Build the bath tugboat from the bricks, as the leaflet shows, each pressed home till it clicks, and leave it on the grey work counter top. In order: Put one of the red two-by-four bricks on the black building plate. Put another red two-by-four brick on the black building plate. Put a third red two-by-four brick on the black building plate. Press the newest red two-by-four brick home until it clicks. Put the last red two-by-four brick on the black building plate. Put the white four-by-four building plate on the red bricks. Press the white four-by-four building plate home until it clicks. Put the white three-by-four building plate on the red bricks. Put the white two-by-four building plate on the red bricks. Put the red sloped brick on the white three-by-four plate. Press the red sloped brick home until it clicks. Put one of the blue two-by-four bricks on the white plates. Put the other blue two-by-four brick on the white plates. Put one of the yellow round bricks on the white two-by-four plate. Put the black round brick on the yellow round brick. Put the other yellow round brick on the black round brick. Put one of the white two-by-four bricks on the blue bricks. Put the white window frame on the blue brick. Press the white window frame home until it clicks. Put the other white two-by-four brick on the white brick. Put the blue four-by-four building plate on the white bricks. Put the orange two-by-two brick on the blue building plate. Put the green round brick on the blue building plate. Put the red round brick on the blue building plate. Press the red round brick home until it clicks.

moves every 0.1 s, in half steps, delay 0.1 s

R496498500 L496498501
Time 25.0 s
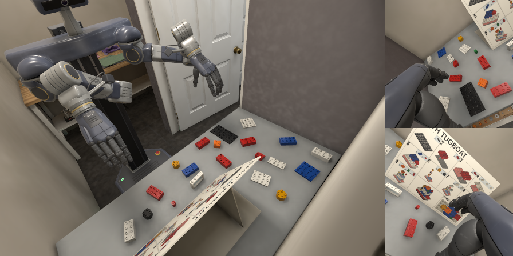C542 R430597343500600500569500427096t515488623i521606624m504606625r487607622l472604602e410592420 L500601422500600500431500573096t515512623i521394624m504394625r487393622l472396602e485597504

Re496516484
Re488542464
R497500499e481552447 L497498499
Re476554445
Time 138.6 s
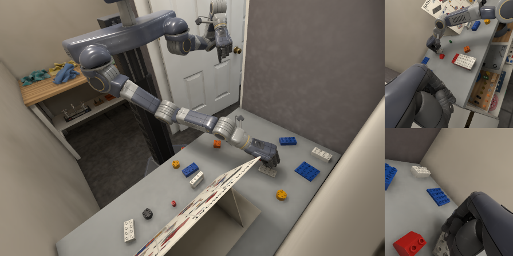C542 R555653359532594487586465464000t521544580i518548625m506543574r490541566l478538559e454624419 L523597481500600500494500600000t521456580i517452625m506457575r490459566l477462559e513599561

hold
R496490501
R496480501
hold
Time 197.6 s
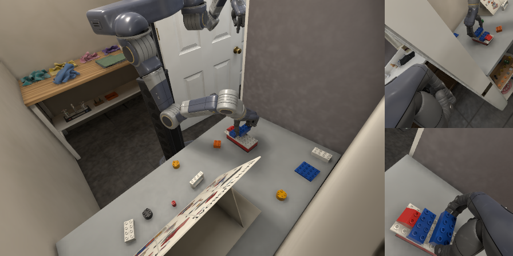C542 R537641398500600500579500561057t515511624i524583625m507584625r490542556l478542551e460626413 L551575514500600500468500595000t521456580i517452625m506457575r490459566l477462559e520577589

R493530498
R496522500500502500500
R496516501
R497510503
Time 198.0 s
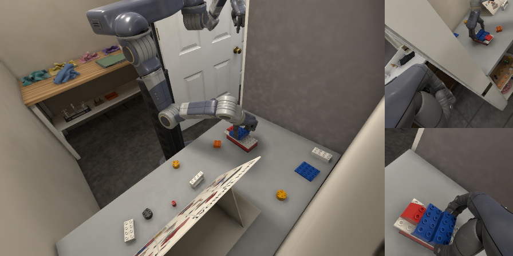C542 R536647397500600500579500561057t516511624i524583625m507583625r490543556l478542551e459627415 L551575514500600500468500595000t521456580i517452625m506457575r490459566l477462559e520577589

hold
hold
hold
R498500501500498500500
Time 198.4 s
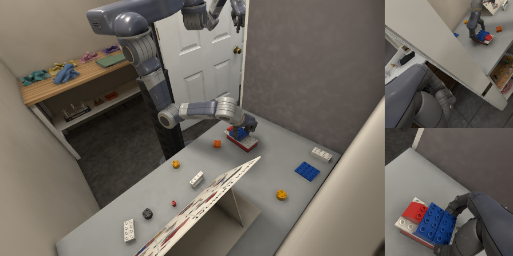C542 R536648398500600500580500561057t516511624i524583625m507583625r490543556l478542551e458627415 L551575514501600500468500595000t521456580i517452625m506457575r490459566l477462559e520577589

R498498501499498498500
R497498503497498497500
hold
R498504501500498500500
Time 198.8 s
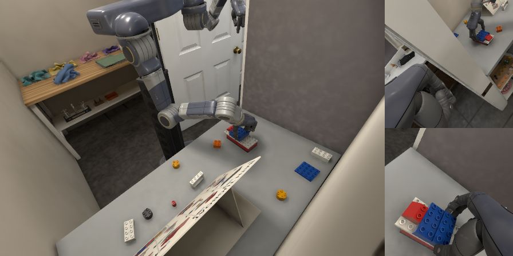C542 R536648398501600499579500562057t516511624i524583625m507583625r490543556l478542551e458627415 L551575514500600500468500595000t521456580i517452625m506457575r490459566l477462559e520577589

R497510499t502542488
R497516499
R498522501500500500500
R497528499
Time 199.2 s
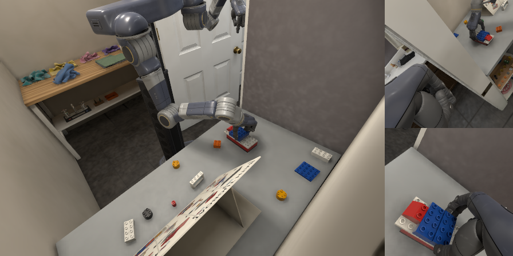C542 R536649398502600499578499562057t516511624i524583625m507583625r490543556l478542551e458627415 L550575514501600500468501595000t521456580i517452625m506457575r490459566l477462559e520577589

R497534499
R497534499
R496540500
hold
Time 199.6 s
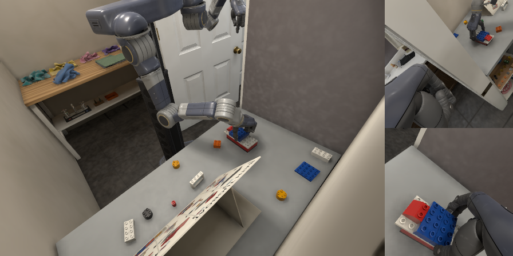C542 R536650398503600498578499562057t516510624i524582625m507582624r490543556l478542551e457627416 L550575515501600500468501595000t521456580i517452625m506457575r490459566l477462559e520577589

Rt503544488m499480496
hold
hold
R497514497
R497502497t502534493i499485498m500485497
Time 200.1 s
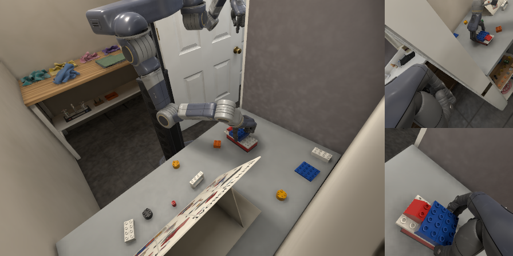C542 R536651398503600498578499562057t516510624i524582625m506582624r490543556l478542551e457628416 L550575514501600500468501595000t521456580i517452625m506457575r490459566l477462559e520577589

R497502497t500512499i500495499m500494499
Rt500499500i500501500m500501500
R496502500t500498500i500502500m500501500
Rt500497500i500503500m500502500
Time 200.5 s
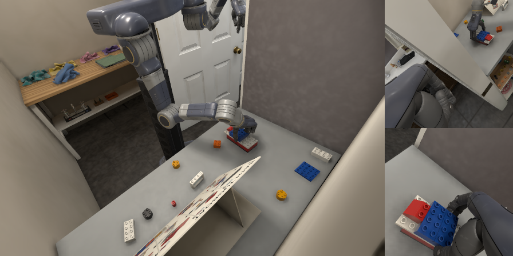C542 R536651398502600499578499562062t516508624i524584625m506584624r490543556l478542551e457628416 L551575514500600500468500595000t521456580i517452625m506457575r490459566l477462559e520576589

Rt500496500i500503500m500503500
Rt500493500i500507501m500509501r500498504l500498504
Rt499496500i500504500m500507501r500499504l500499503
Rt499499500m500502501r500498507l501498506
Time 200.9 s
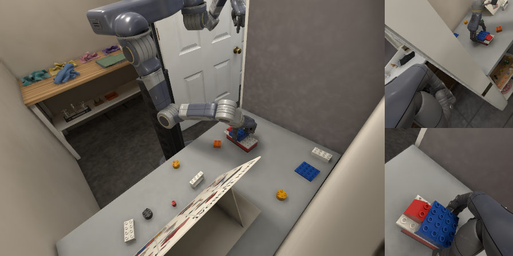C542 R536651398501600499578500562073t516502624i524590626m506590625r490541558l478540553e457628416 L551575514500600500468500595000t521456580i517452625m506457575r490459566l477462559e520577589

Rl501500503
R497496499t500502500r500500504l500500503
R497484499r500500502l500500502
R497474499r500500502
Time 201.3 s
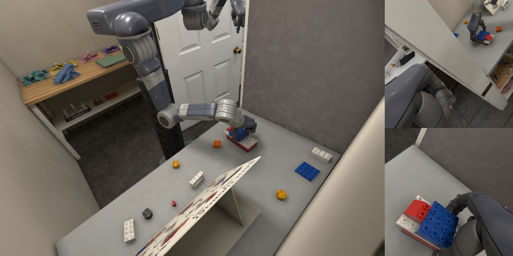C542 R536650398501600499578500562072t515503624i524590625m506590625r490541564l478540557e457628416 L551575514500600500468500595000t521456580i517452625m506457575r490459566l477462559e520577589

R498480501r500500502
Rl501500501
Rr500500501
R497500499
R497496499
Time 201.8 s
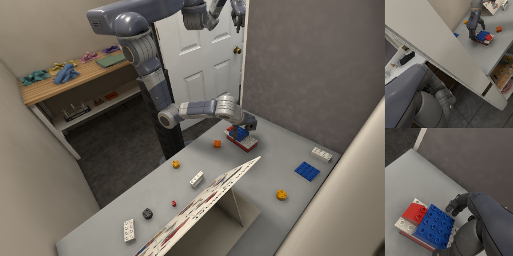C542 R536647398501600499578500562071t515504624i524590625m506590625r490540566l479540559e458627415 L551575514500600500468500595000t521456580i517452625m506457575r490459566l477462559e520577589

R492480497500498500500
R483464494500492500500
R463468487500482500500
R443482480500472500500t500505500i500494500m500496500
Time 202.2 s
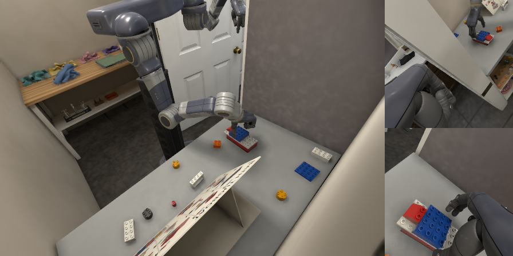C542 R532642397501600499574500568071t515504624i524590625m506590625r490540566l479540559e459627413 L551575514500600500468500595000t521456580i517452625m506457575r490459566l477462559e520577589

R424490470502468499500t500513500i500487500m500488500
R413496465503468501500m500488500
R421500469501474502500t500506500i499497500m500498499e462498468
R437502476499480503500t501517498i499492499m500493498r500500498l500500498e440494452
